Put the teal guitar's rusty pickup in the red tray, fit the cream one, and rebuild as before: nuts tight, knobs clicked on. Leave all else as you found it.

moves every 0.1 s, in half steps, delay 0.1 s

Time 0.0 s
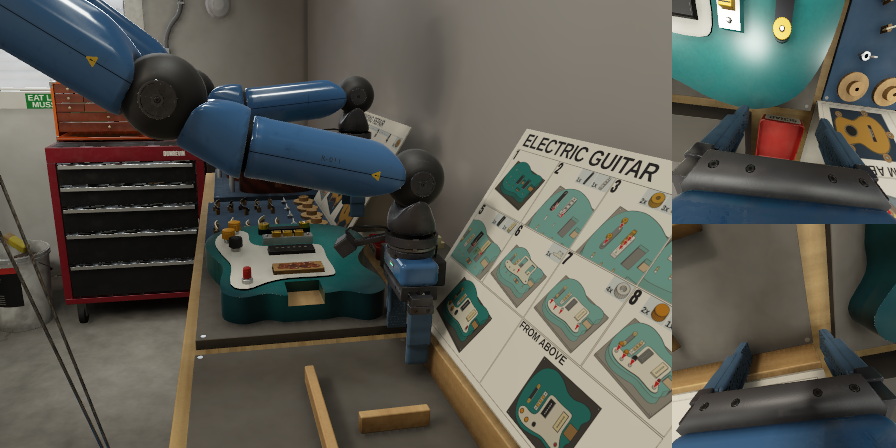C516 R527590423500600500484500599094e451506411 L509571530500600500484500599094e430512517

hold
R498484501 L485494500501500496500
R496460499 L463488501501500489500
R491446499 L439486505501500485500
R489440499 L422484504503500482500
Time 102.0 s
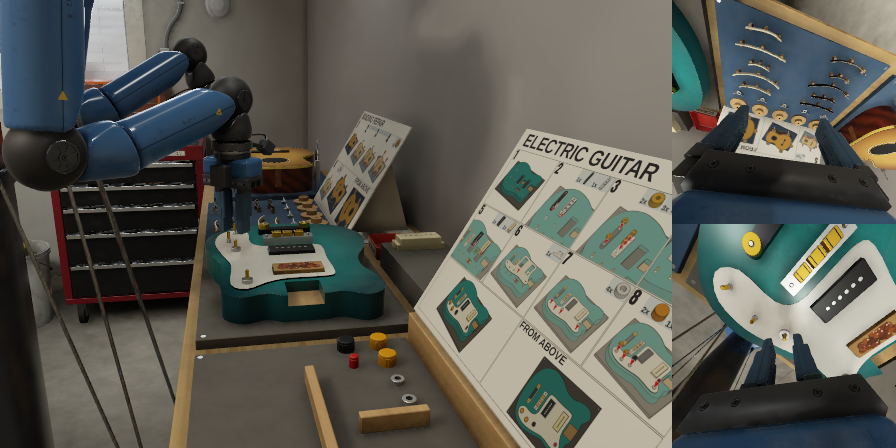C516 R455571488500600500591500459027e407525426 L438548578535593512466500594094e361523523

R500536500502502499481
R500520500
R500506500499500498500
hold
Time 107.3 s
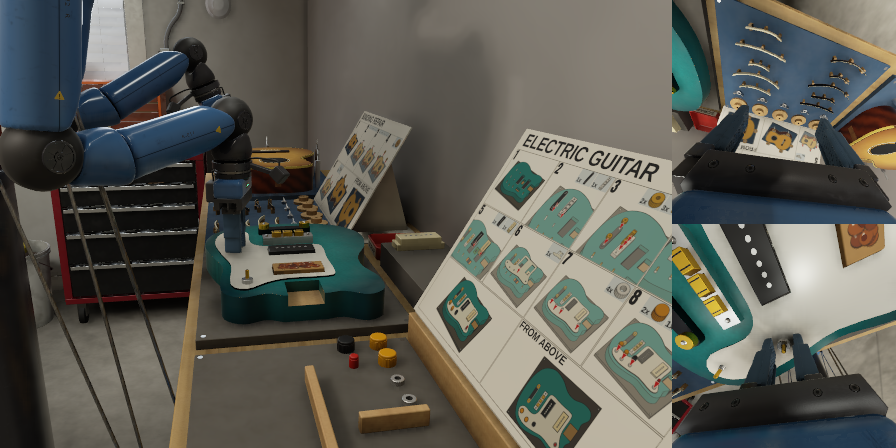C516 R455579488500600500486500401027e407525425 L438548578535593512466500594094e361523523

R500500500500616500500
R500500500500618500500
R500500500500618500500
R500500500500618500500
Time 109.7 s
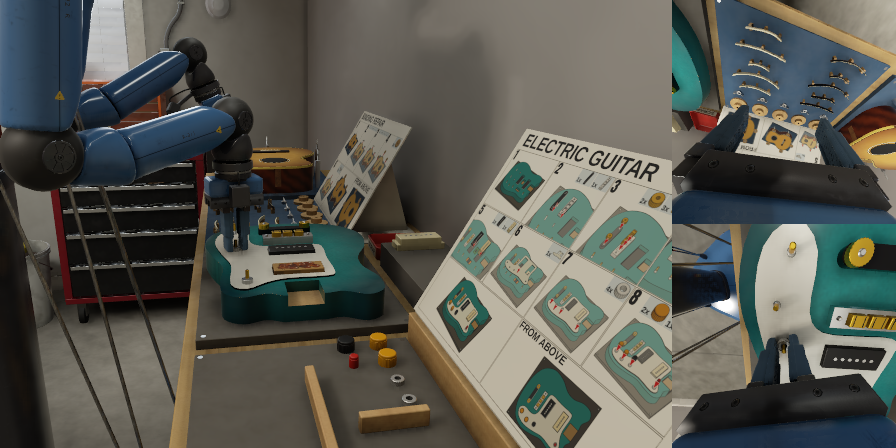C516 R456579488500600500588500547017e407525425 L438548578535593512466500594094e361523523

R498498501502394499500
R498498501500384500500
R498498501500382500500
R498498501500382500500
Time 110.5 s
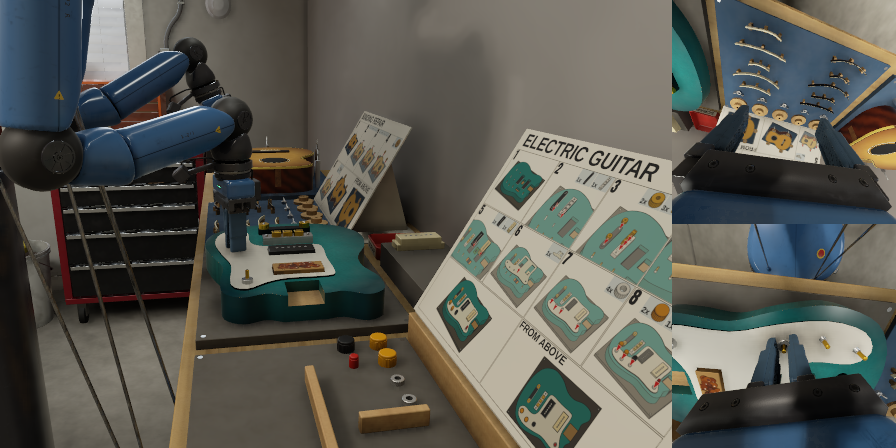C516 R456579488500600500443500582017e407525424 L438548578535593512466500594094e362524523

R499498498500382500500
R499498498500382500500
R499498498498382501500
R499498498498382501500
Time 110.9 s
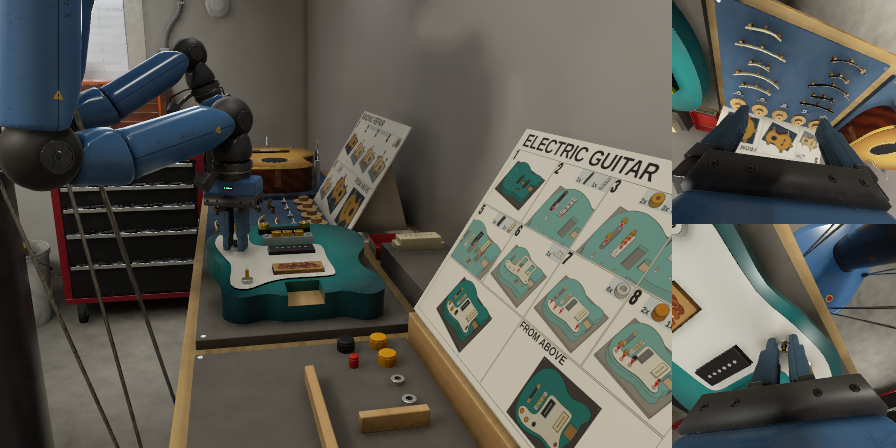C516 R456579488500600501400500507017e406525424 L438548578535593512466500594094e361524523

R499498498500382500500
R499498498500382500500
R499498498500382500500
R499498498500384500500
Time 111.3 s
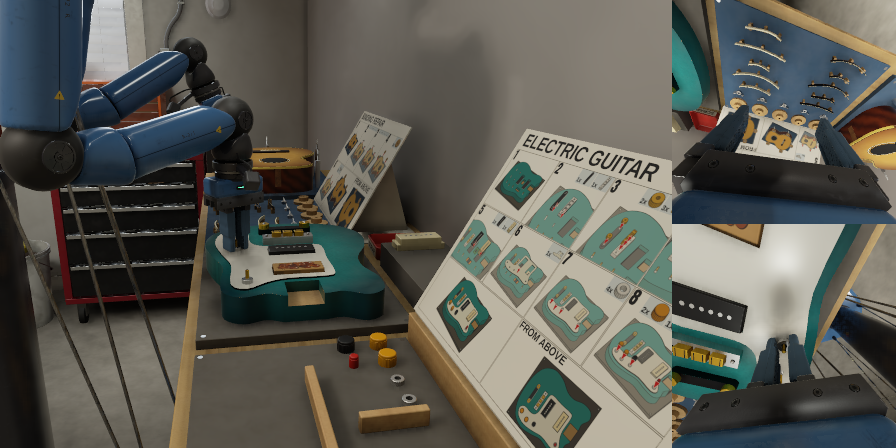C516 R456579488500600500433500426017e407525425 L438548578535593512466500594094e361524523

R499498498500384500500
R499498498500382500500
R499498498500382500500
R500498500500382500500
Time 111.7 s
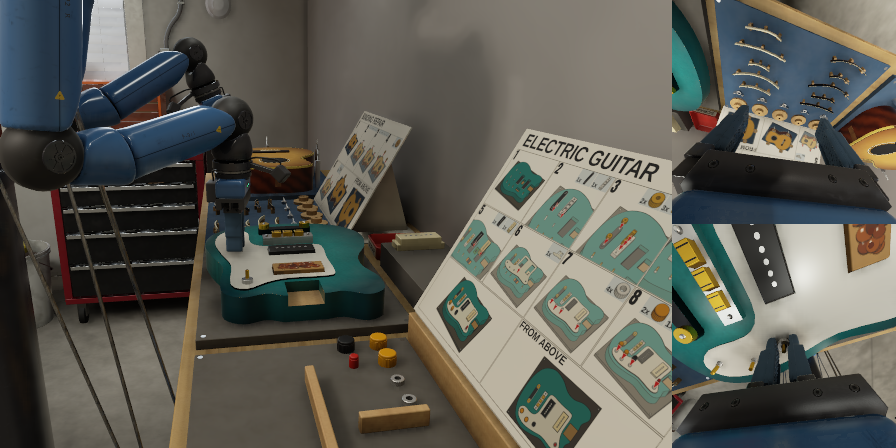C516 R456578488500600500516500401017e407525425 L438548578535593512466500594094e361524523

R500498500500410500500
R500498500500456500500
hold
hold
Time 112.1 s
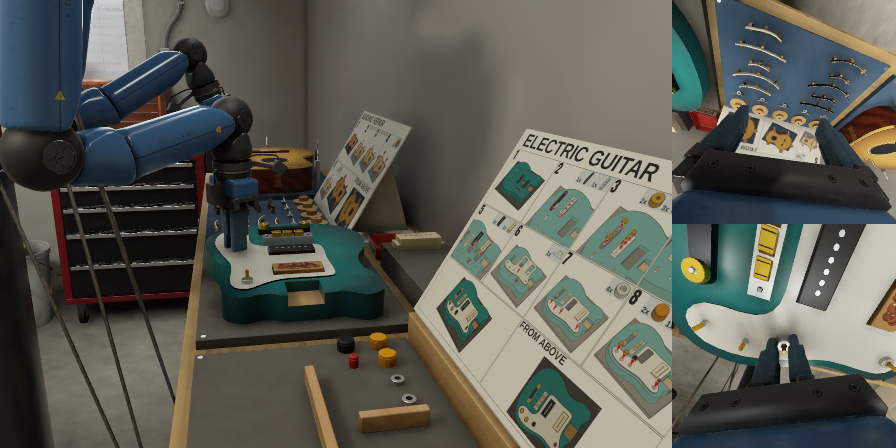C516 R456578488500600499564499423017e407525425 L438548578535593512466500594094e362524523

R500498500500500500510
hold
hold
hold
R499500498500510500500
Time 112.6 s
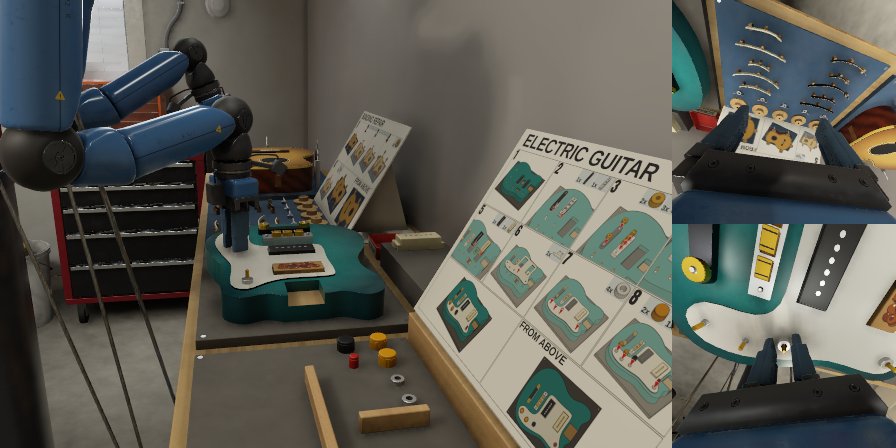C516 R456578488500600499564499423027e407525425 L438548578535593512466500594094e362523523

R500500500500550500500
R500500500500594500500
R500500500500614500500
R500500500500618500500
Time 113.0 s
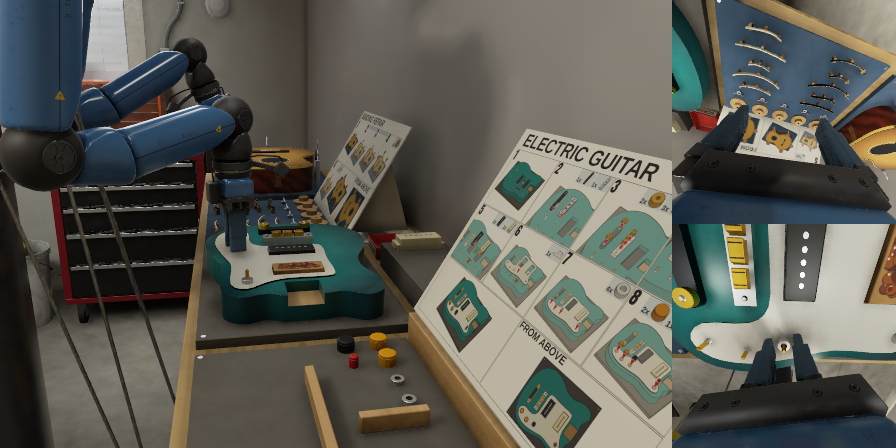C516 R456578488500600500531500405027e407525425 L438548578535593512466500594094e361523523

R498500501500618500500
R498500501500616500500
R500500500500616500500
R500500500500618500500
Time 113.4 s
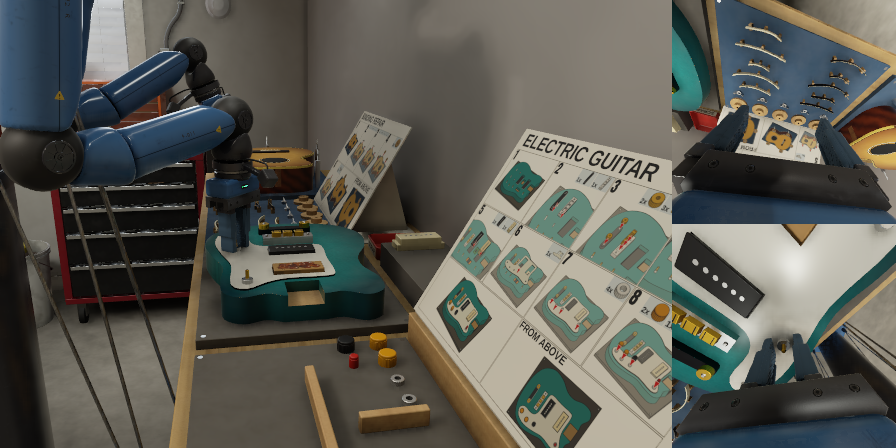C516 R455578488500600500445500417027e407525425 L438548578535593512466500594094e361523523

R500500500500618500500
R500498500500618500500
R500498500500618500500
R499500498500618500500
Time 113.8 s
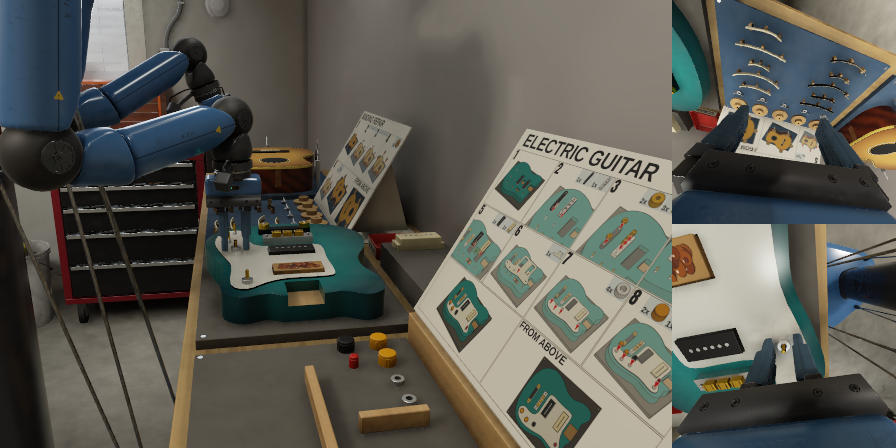C516 R456578488500600500400500491027e407525425 L438548578535593512466500594094e361523523

R499500498500616500500
R500500500500616500500
R500500500500618500500
R500500500500618500500
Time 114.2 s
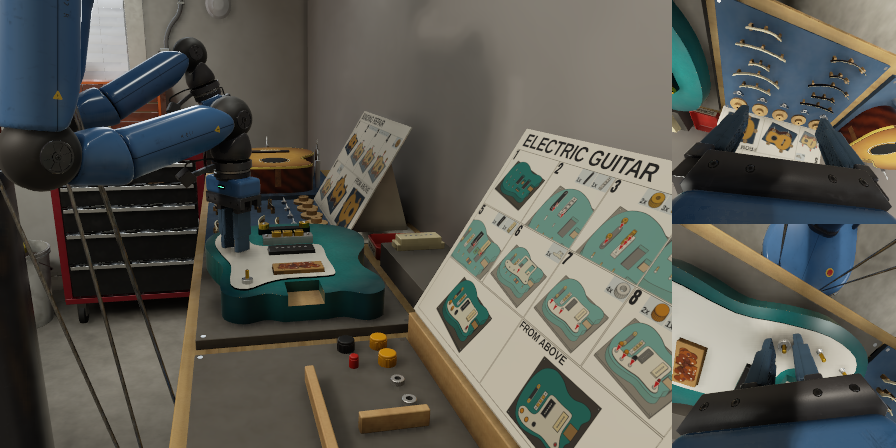C516 R455578488500600500431500572027e406525424 L438548578535593512466500594094e362523523

R500500500501618502500
R500500500501618502500
R500498500500618500500
R500498500500616500500
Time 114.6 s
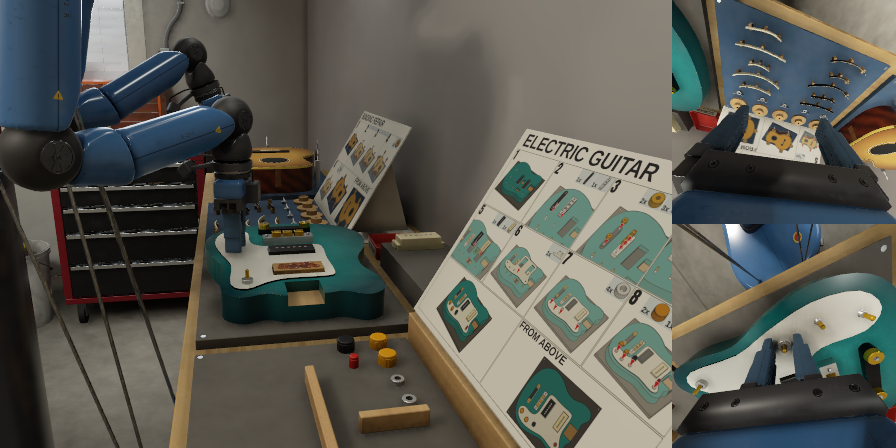C516 R456579488500600500514500599027e407525425 L438548578535593512466500594094e361523523

R500500500500616500500
R500500500500610500481
R500500500500568500500
R500500500500524500500
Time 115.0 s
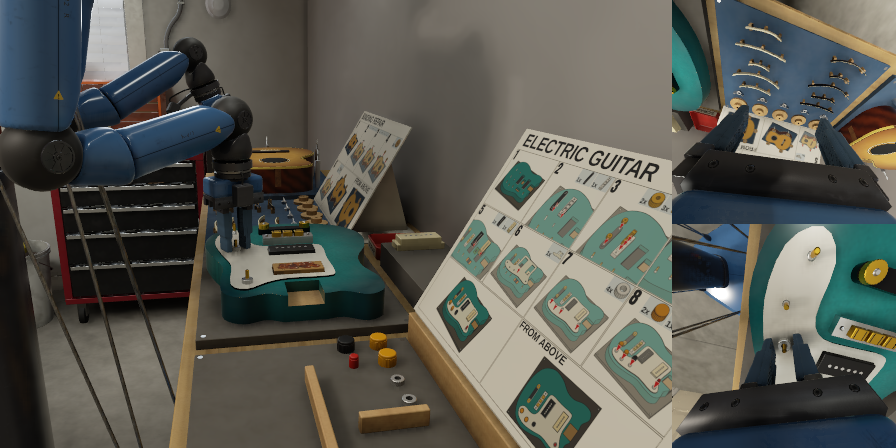C516 R456578488500600500585500553027e407525425 L438548578535593512466500594094e361524523

hold
hold
hold
R498498501500490500500
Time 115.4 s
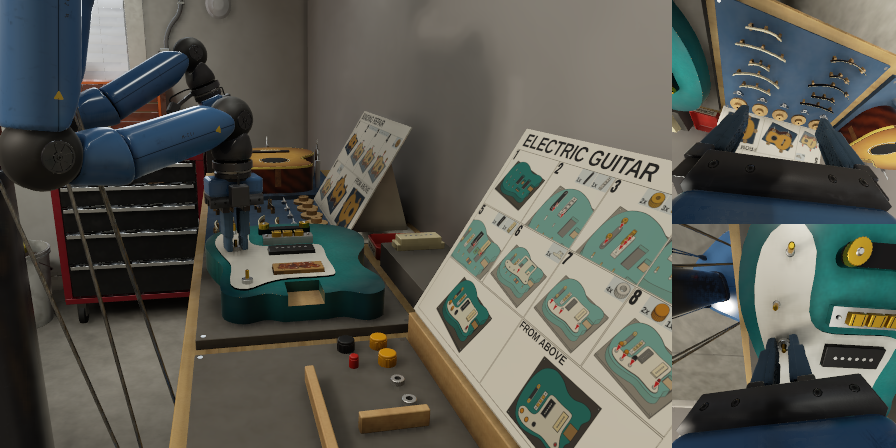C516 R456578488500600500590500544017e407525425 L438548578535593512466500594094e362523523

R498498501500450500500
R498498501500406500500
R498498501500386500500
R498498501500382500500
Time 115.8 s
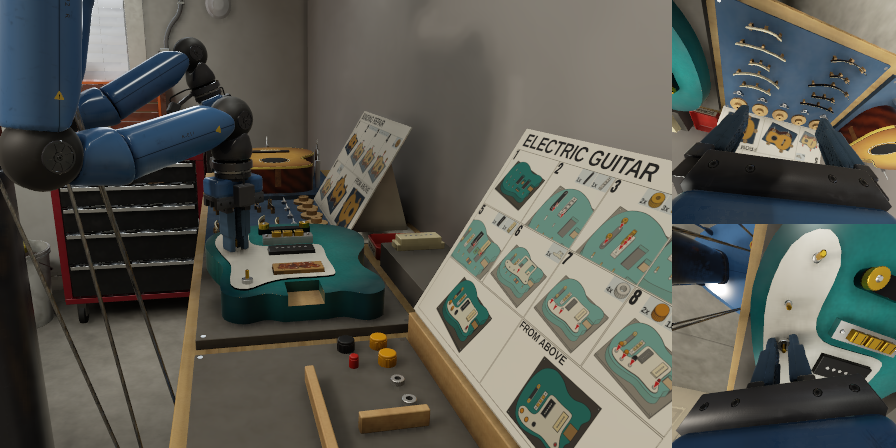C516 R456578488500600500568500574017e407525424 L439548578535593512466500594094e362524523

R498498501500382500500
R497498499500382500500
R497498499500382500500
R497498499500384500500
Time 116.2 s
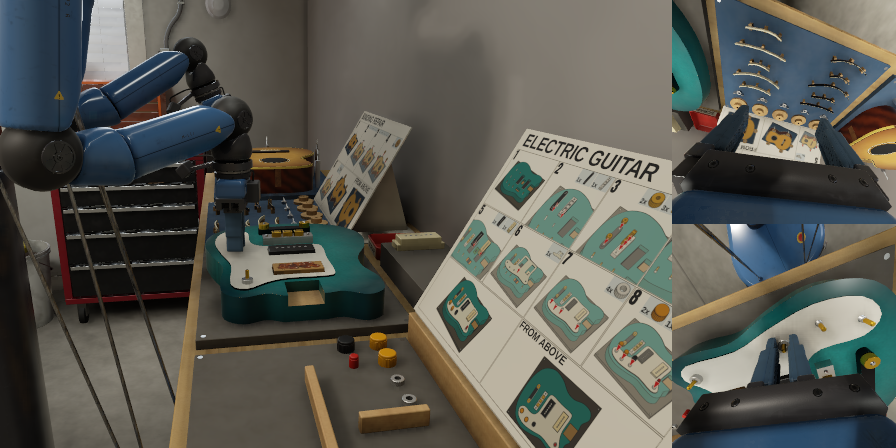C516 R456578488501600500484500599017e407525424 L438548578535593512466500594094e362524523

R497498499498384501500
R497498499498382501500
R497498499500382500500
R497498499500382500500
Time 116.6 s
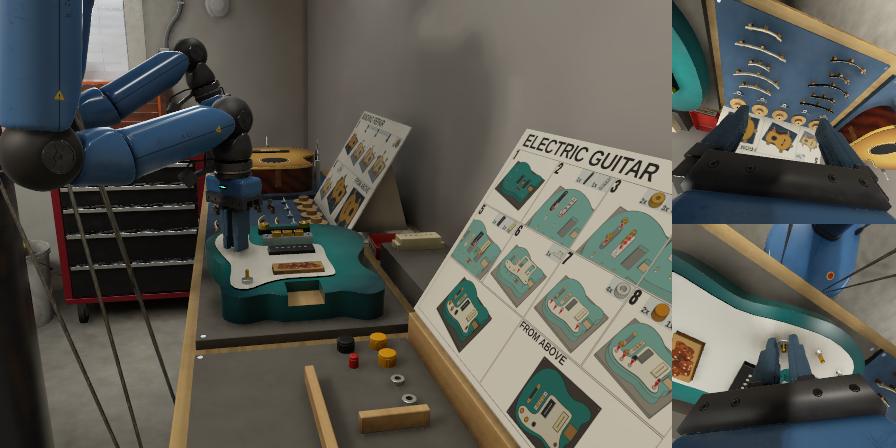C516 R456578488500600500413500550017e407525425 L438548578535593512466500594094e362524523

R499498498500382500500
R499498498498382501500
R499498498498384501500
R499498498500384500500
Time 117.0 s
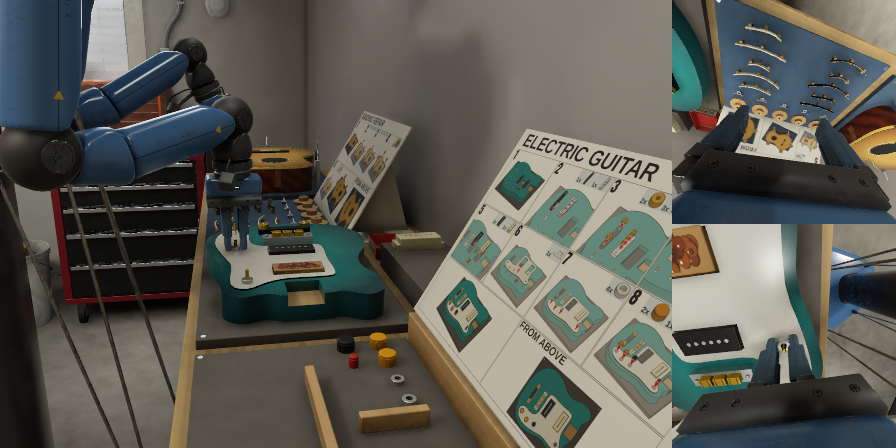C516 R456578488500600500407500463017e407525425 L438548578535593512466500594094e361524523

R499498498500382500500
R499498498500382500500
R499498498500382500500
R499498498500382500500
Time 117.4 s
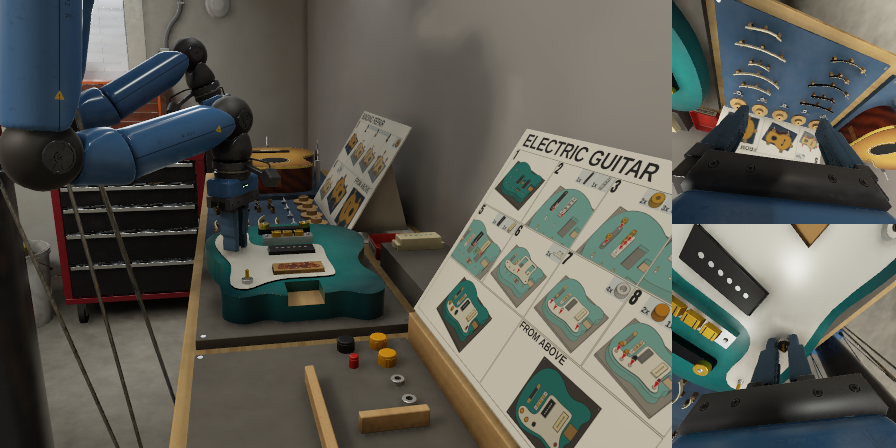C516 R455578488500600500471500404017e407525425 L438548578535593512466500594094e361524523

R500498500500382500500
R500498500500390500500
R500498500500432500500
hold
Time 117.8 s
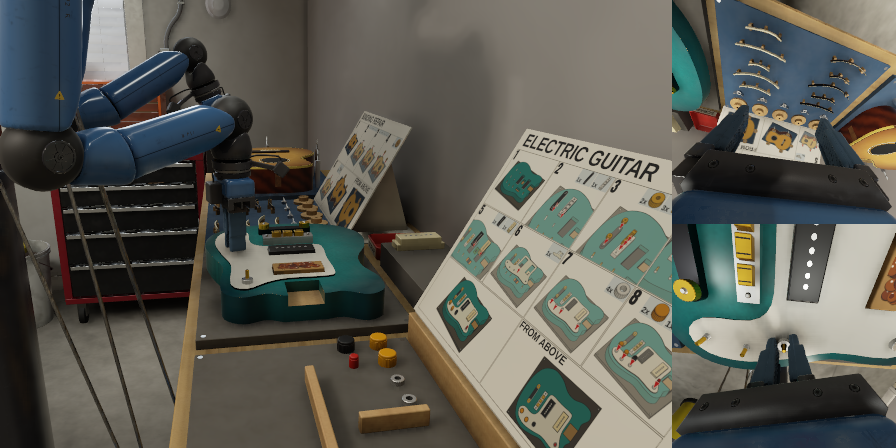C516 R455578488500600500555500417017e407525425 L438548578535593512466500594094e362523523

hold
R500498500500500500500
hold
R500498500500500500510
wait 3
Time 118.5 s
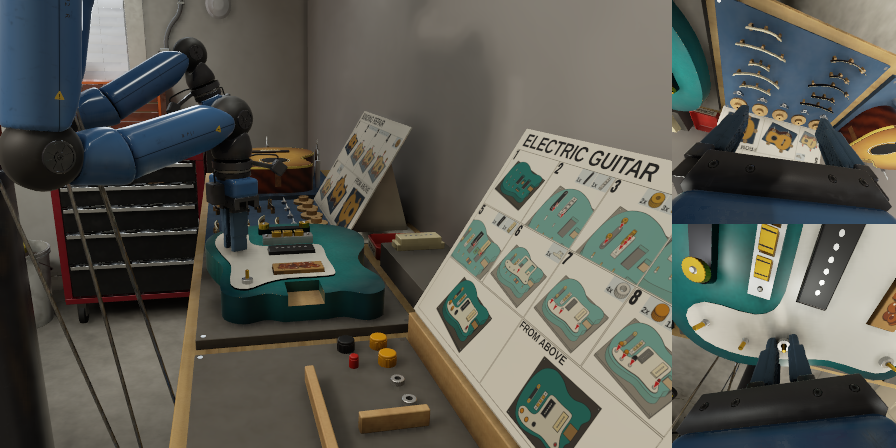C516 R455578488500600500563500422017e407525425 L438548578535593512466500594094e361524523

hold
R500500500
R500500500500508500500
R500500500500550500500
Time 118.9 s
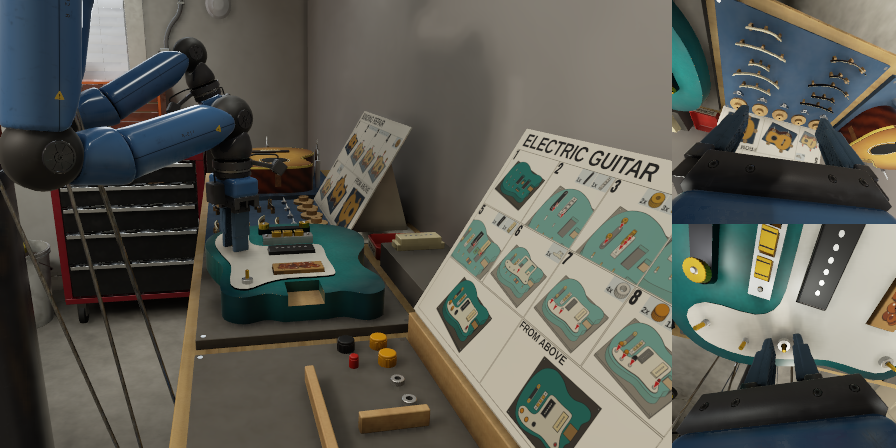C516 R456578488500600500563500422027e407525425 L438548578535593512466500594094e361523523

R500500500500594500500
R500500500500612500500
R500500500500618500500
R499500498500618500500
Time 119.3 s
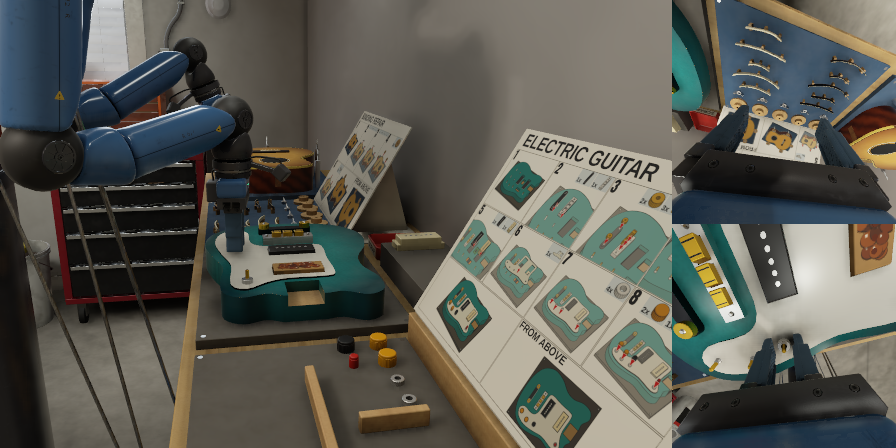C516 R456578488500600500498500400027e407525425 L438548578535593512466500594094e361523523

R499500498500618500500
R500500500500618500500
R498500501500616500500
R498498501500618500500
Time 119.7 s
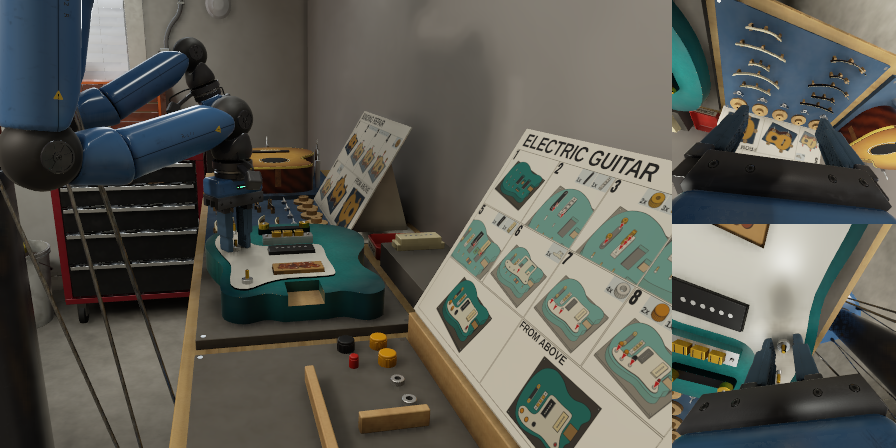C516 R456578488500600500420500440027e407525425 L438548578535593512466500594094e361523523

R500498500500618500500
R500500500500618500500
R500500500500618500500
R500500500501616502500
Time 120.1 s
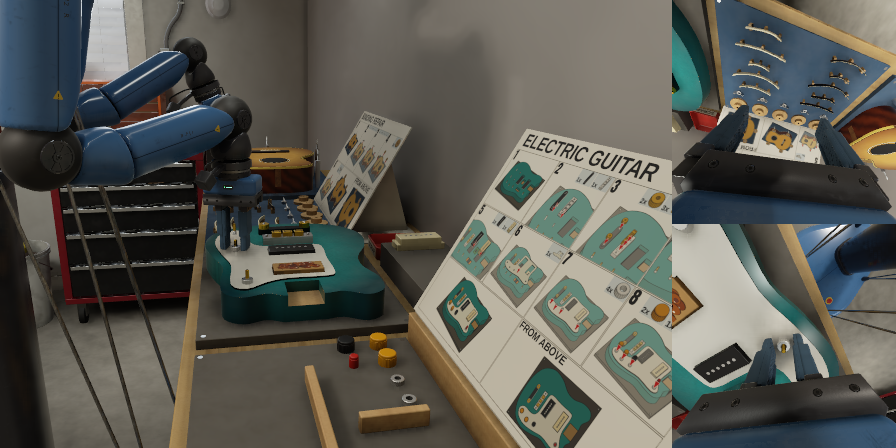C516 R455578488500600500403500525027e406525424 L438548578535593512466500594094e361523523

R500500500501616502500
R500500500498618501500
R500500500498618501500
R500500500500616500500
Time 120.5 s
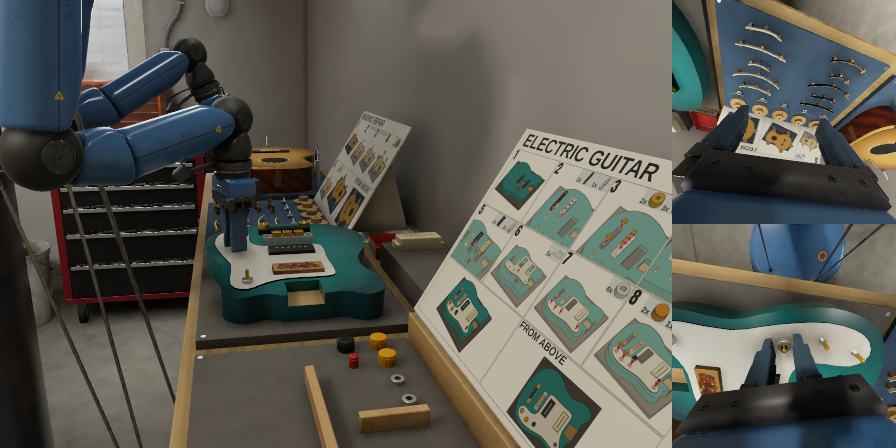C516 R455578488500600500459500591027e407525425 L438548578535593512466500594094e361523523

R500498500500618500500
R500498500500618500500
R500500500499616498500
R500500500499618498500
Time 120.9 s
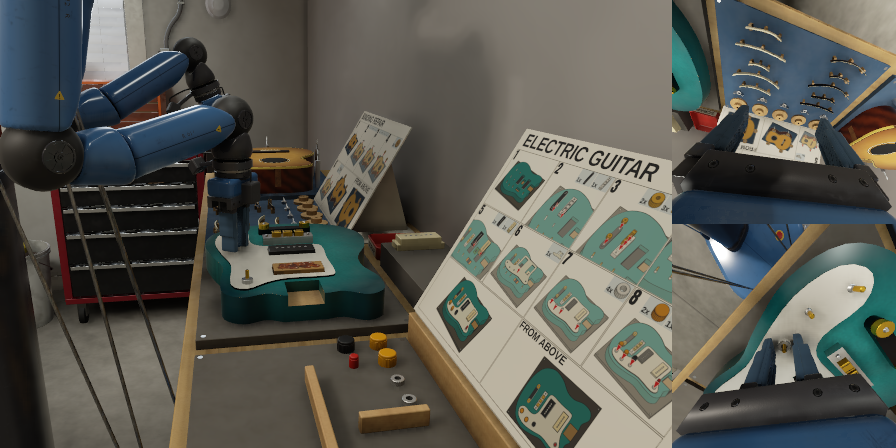C516 R456578488500600500546500589027e407525425 L438548578535593512466500594094e361523523

R500500500500610500481
R500500500502568499500
hold
R500498500500502500500
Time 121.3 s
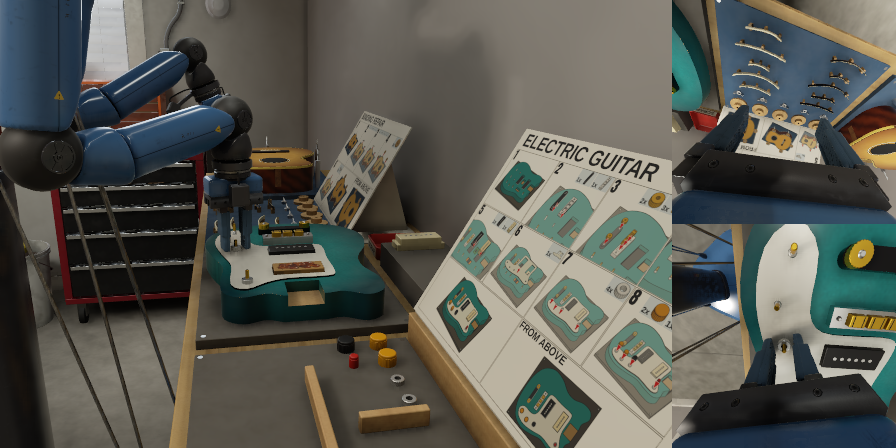C516 R456578488500600500590500544023e407525425 L438548578535593512466500594094e361523523

hold
hold
R499498498500492500500
R499498498500450500500
